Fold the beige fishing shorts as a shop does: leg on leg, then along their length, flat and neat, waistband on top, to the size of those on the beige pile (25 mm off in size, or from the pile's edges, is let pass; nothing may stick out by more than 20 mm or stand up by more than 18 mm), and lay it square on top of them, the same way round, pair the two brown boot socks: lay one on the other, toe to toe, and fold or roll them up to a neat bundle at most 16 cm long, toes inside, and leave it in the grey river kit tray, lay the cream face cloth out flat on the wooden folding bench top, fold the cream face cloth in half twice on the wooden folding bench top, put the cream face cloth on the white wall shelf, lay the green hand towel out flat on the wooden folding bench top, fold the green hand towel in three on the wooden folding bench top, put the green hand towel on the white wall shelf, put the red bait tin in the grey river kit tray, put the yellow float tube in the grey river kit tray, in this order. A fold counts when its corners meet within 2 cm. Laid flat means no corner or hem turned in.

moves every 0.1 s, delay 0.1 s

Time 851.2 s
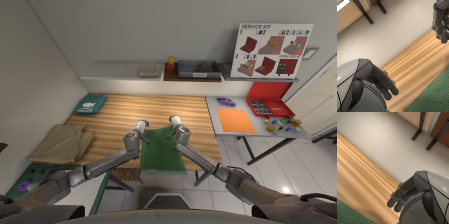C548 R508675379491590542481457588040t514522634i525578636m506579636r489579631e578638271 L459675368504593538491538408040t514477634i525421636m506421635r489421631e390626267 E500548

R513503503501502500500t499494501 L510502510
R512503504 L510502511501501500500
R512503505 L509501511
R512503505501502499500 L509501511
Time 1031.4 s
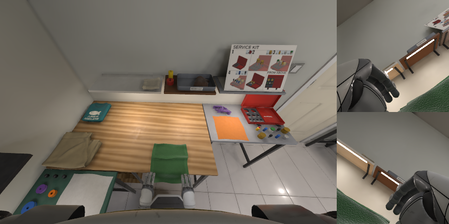C548 R525706291498542591499409542029t515526634i525571635m507572636r489573631e578643216 L474706294509542590496591458033t514477634i524428635m507428635r489427632e418642219 E500548

R500502498t501505500i500495500m500494500r500495500 L500502498t501496500i500504500m500505500r500506500
Rt501505500i500495500m500494500r500495500 Lt501496500i500504500m500505500r500506500
R500501499t501505500i500495500m500494500r500494500 L500501499t501496500i500504500m500505500r500506500
R500502499499500500500t501505500i500495500m500494500r500494500 L499502499499500500500t501496500i500505500m500505500r500506500
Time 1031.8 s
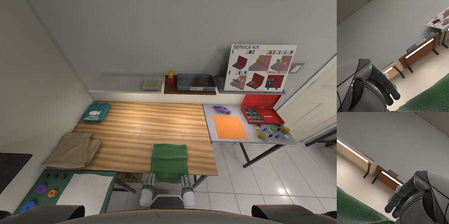C548 R525707291498543590499410543017t515532634i525564635m507565636r489567632e577643216 L474707293509543590496590457023t515472634i524433635m507434635r489435632e418643219 E500548

R500502498t501505500i500495500m500494500r500494500 L500502498t501496500i500505500m500505500r500506500
R500501498t501505500i500494500m500494500r500494500 L500502498t501496500i500505500m500505500r500506500
R500501498t501505500i500494500m500494500r500494500 L500502498t501496500i500505500m500505500r500506500
R500502499t501505500i500494499m500494499r500494500 Lt501496500i500505500m500505500r500506500
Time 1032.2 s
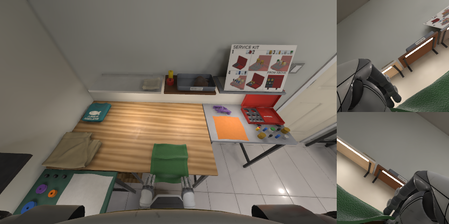C548 R525708290498544590499410544002t517539634i525557636m507557636r489558632e577643215 L474708293509544589496590456011t516467634i525439636m507441635r489443632e419643219 E500548

R500502499499500500500t501505500i499494499m500494499r500494500 L500501499499500501500t501496500i500505500m500505500r500506499
R500502499t501506500r500495500 L500502499t501496500i500505500m500505500
R501502498t501510497i498495498m499496498 L500502498t501496501i500506500m500505500
Rt503529489i496485494m499490495 L500501498t501495501i500505499
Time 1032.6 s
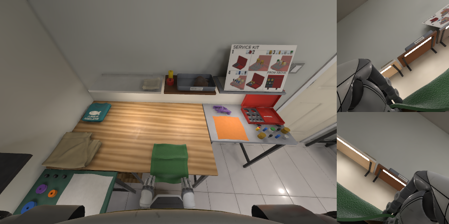C548 R525709290498545589499411545000t516539636i525555636m507555637r489552632e577643215 L474709292508545589495589455002t516464634i525444636m507446636r489449631e419643219 E500548

R500501499499500500500t506543477i494477488m498484491 L500501498499500500500t501494500
Rt507547474i493474486m498483491 L500501499t502491499
Rt507546474 Lt502487496i499506498m499506497
Rt506545474 Lt504470488i496515493m499511494
Rt506545474 Lt506456477i493523488m498516491
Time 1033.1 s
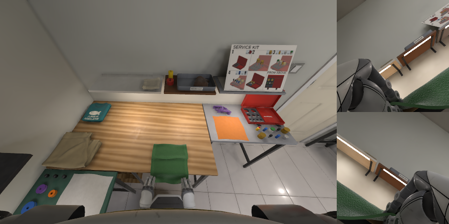C548 R525709289498546589499411546000t517541635i525553635m508555637r489551632e577643215 L474710292509546589495589455000t516462636i525446636m507445637r489449631e419643219 E500548

Rt506545474 Lt507453474i492525487m498517490
Rt506545474 Lt507454474
Rt506545474 Lt507455474
Rt506545474 Lt507454474
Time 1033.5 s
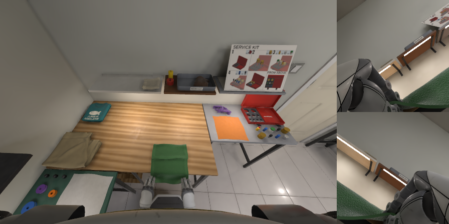C548 R525709289498546589499411546000t517541635i525553635m508555637r489551632e577643215 L474710292509546589495589455000t517460635i525449635m506447637r489449631e419643219 E500548

Rt506545474 Lt507454474
Rt506545474 Lt507454474
R500499499t506545474 L500499500t507454474
R501495500499501500500t506545474 L499495500499500500500t507454474
R501489501498501500500t506545474e509496488 L499489501498500500500t507454474
R502482503497501500500t506545474e515493484 L498482502497500500500t507454474
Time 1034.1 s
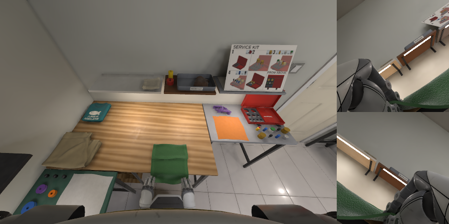C548 R525708289498547588499411547000t517541635i525553635m508555637r489551632e577643214 L474708292508547588495588454000t517460635i525449635m506447637r489449631e418642218 E500548

R503477504496500500500t506545474e519491484 L498477504496500500500t507454474
R503475505496500500500t506545474 L498475505496500500500t507454474
R502475506496501500500t506545474 L498475506496500500500t507454474
R502475506497501500500t506545474 L498475507497500500500t507454474
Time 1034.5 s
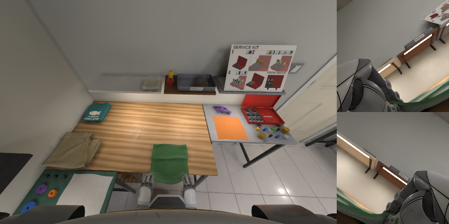C548 R526699291499552585500415552000t517542635i525553635m508555637r489551632e585639208 L473699294508552585495585448000t517460635i525449635m506447636r489449631e409639214 E500548

R502476507498500500500t506545474 L499476507498500500500t507454474
R502477508498499500500t506545474 L499477508498500500500t507454474
R503477510498500500500t506545474 L499477510t507454474
R502477510498500500500t506545474 L500477511499501500500t507454474
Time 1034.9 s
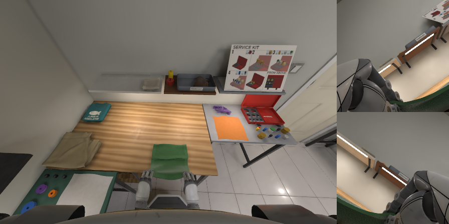C548 R527689295499556583499417556000t517542635i525553635m508555637r489551632e590636204 L473690297508556582495583444000t517460635i525449635m506447636r489449631e403636211 E500548

R502477511t506545474 L500477511498500500500t507454474
R502477511499500500500t506545474 L500477511498500500500t507454474
R502477512498500500500t506545474 L500477511498500501500t507454474e496497494
R502478512498500500500t506545474 L500478512498500501500t507454474e497497494
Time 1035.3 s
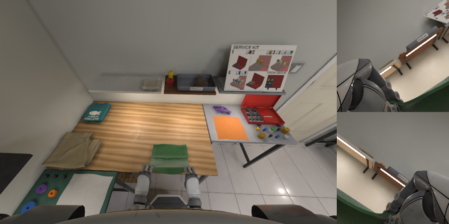C548 R528680299500559581499419559000t517542635i525553635m508555637r489551632e594634202 L473680302508559581494581442000t517460635i525449635m506447636r489449631e399634209 E500548

R502478512498500500500t506545474 L500478512498500500500t507455474e498498496
R502478512t506545474 L500478512t507455474e498498498
R502478512499500500500t506545474 L500478512499500500500t507455474
R502478512t506545474 L500478513t507455474
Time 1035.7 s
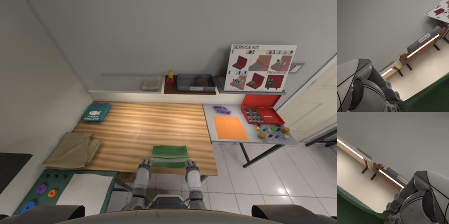C548 R528670305500561579499421561000t517542635i525553635m508555637r489551632e595633200 L473671307508561579494579439000t517459635i525449635m506447636r489449631e399633207 E500548

R502479512t506545474e497500497 L500478513t507455474
R502479513t506545474 L500479513t507455474
R502479514t506545474 L500479513t506455474
R502479514t506545474 L500480513t506455474
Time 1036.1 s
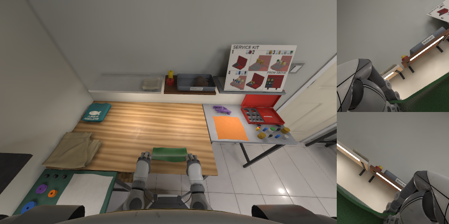C548 R529662310499562579499421562000t517542635i525553635m508555637r489551632e594633199 L473662313508562578494579438000t517459635i525449635m506447636r489449631e399633207 E500548

R502479514t506545474 L500480514t506455475
R502479514t506545474 L501479515t506455475
R502480515t506545474 L501479514t506455474
R502480514t506545474 L500479514t507455474
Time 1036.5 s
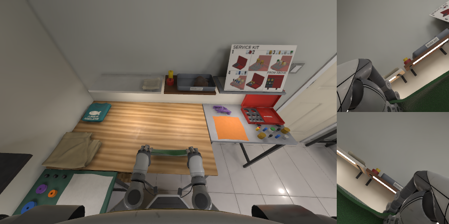C548 R529653316499562579499421562000t517542635i525553635m508555637r489551632e592634200 L474653319508562578494579438000t517459635i525448635m506447636r489449631e401634208 E500548

R502479514t506545474 L500479514t507455474
R502479513t506545474 L500479513t506455474
R502479512t506545474 L500479512t506455475
R502478512t506545474 L500479512t506455475
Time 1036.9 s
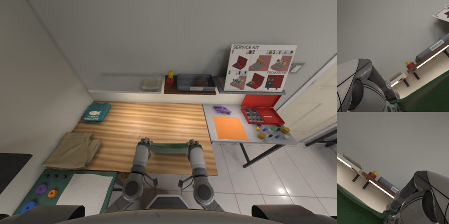C548 R530644322499562579499421562000t517542635i525553635m508555637r489551632e589636201 L474645325508562578494579438000t517459635i525448635m506447636r489449631e405636210 E500548

R502478511t506545474 L500478511t506455475
R502478511501501500500t506545474 L500477511501500500500t506455474
R502478511502501500500t506545474 L500478510502499500500t506455474
R502478510t506545474 L500478510502499500500t506455475
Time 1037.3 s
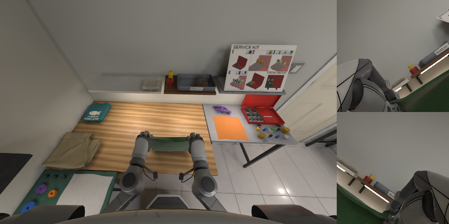C548 R530635327499561579499421561000t517542635i525553635m508555637r489551632e584638204 L474635330508561579494579439000t517459635i525448635m506447636r489449631e408638213 E500548

R502478509502500500500t506545474 L500478510t506455475
R501477509t506545474 L500477510501500500500t506455475
R501477510t506545474 L500476509502500500500t506455475
R502476509501501500500t506545474 L500477509t506455474e502504518
